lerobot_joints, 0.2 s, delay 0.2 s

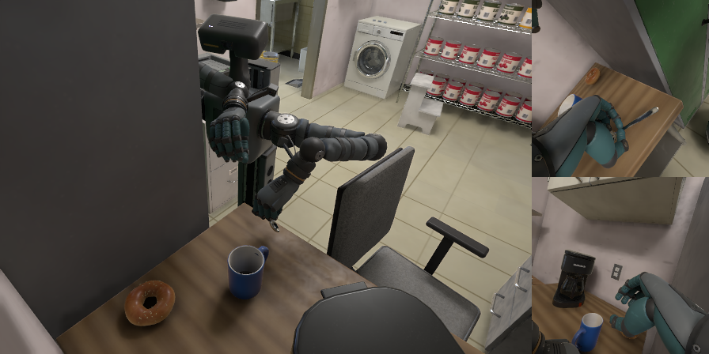R joints 140 -2 -93 108 52 -70 127, 373 222 250, 50 54 -68, 77 8 63, 28, tips 15 25 124, 21 68 125, 4 68 125, -12 69 122, -28 71 109. L joints 81 103 -62 132 103 -67 2, 326 280 47, 0 1 -100, -87 50 1, 0, tips 18 -36 106, 20 -51 107, 6 -45 65, -10 -42 57, -22 -41 52. Torso joints 624. Camera 868 534 640, -71 -36 -61, -49 87 7
{"right_j1.pos": 139.9, "right_j2.pos": -2.2, "right_j3.pos": -92.7, "right_j4.pos": 107.6, "right_j5.pos": 51.5, "right_j6.pos": -70.0, "right_j7.pos": 127.2, "right_grip.pos": 29, "right_thumb_x.pos": 14.5, "right_thumb_y.pos": 25.2, "right_thumb_z.pos": 124.4, "right_index_x.pos": 21.0, "right_index_y.pos": 68.1, "right_index_z.pos": 125.4, "right_middle_x.pos": 4.1, "right_middle_y.pos": 68.2, "right_middle_z.pos": 125.0, "right_ring_x.pos": -12.4, "right_ring_y.pos": 69.0, "right_ring_z.pos": 121.7, "right_little_x.pos": -27.5, "right_little_y.pos": 71.5, "right_little_z.pos": 109.2, "left_j1.pos": 81.5, "left_j2.pos": 102.8, "left_j3.pos": -61.8, "left_j4.pos": 132.0, "left_j5.pos": 103.1, "left_j6.pos": -66.7, "left_j7.pos": 1.6, "left_grip.pos": 0, "left_thumb_x.pos": 17.9, "left_thumb_y.pos": -36.4, "left_thumb_z.pos": 106.0, "left_index_x.pos": 19.7, "left_index_y.pos": -50.8, "left_index_z.pos": 107.0, "left_middle_x.pos": 6.4, "left_middle_y.pos": -44.5, "left_middle_z.pos": 64.6, "left_ring_x.pos": -10.4, "left_ring_y.pos": -42.1, "left_ring_z.pos": 57.3, "left_little_x.pos": -21.8, "left_little_y.pos": -41.4, "left_little_z.pos": 51.7, "t1.pos": 624.5}

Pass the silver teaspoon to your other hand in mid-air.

{"right_j1.pos": 140.1, "right_j2.pos": -2.1, "right_j3.pos": -92.9, "right_j4.pos": 108.0, "right_j5.pos": 50.9, "right_j6.pos": -70.2, "right_j7.pos": 127.4, "right_grip.pos": 29, "right_thumb_x.pos": 14.6, "right_thumb_y.pos": 24.9, "right_thumb_z.pos": 124.4, "right_index_x.pos": 21.0, "right_index_y.pos": 68.3, "right_index_z.pos": 125.4, "right_middle_x.pos": 4.1, "right_middle_y.pos": 68.3, "right_middle_z.pos": 124.9, "right_ring_x.pos": -12.5, "right_ring_y.pos": 68.9, "right_ring_z.pos": 121.8, "right_little_x.pos": -27.6, "right_little_y.pos": 71.4, "right_little_z.pos": 109.3, "left_j1.pos": 81.6, "left_j2.pos": 102.3, "left_j3.pos": -61.2, "left_j4.pos": 131.5, "left_j5.pos": 103.8, "left_j6.pos": -67.5, "left_j7.pos": 2.2, "left_grip.pos": 0, "left_thumb_x.pos": 18.3, "left_thumb_y.pos": -40.0, "left_thumb_z.pos": 104.1, "left_index_x.pos": 20.1, "left_index_y.pos": -48.3, "left_index_z.pos": 105.8, "left_middle_x.pos": 6.4, "left_middle_y.pos": -44.6, "left_middle_z.pos": 64.5, "left_ring_x.pos": -10.6, "left_ring_y.pos": -42.3, "left_ring_z.pos": 57.1, "left_little_x.pos": -21.4, "left_little_y.pos": -41.3, "left_little_z.pos": 51.7, "t1.pos": 624.5}
